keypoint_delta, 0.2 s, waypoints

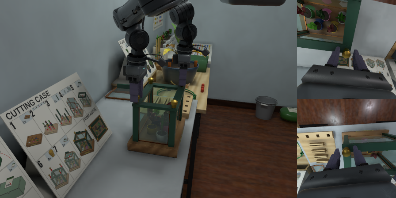R 156 354 1080, 0 100 -1, -11 -1 -99, 42. L -35 355 890, 0 100 0, -27 0 -96, 42. Base. Camera 571, 1 38 93, 100 -3 0

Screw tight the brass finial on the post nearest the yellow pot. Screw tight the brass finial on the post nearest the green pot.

R500504500496499461505500540 L500503500510500539489499462 B500500500
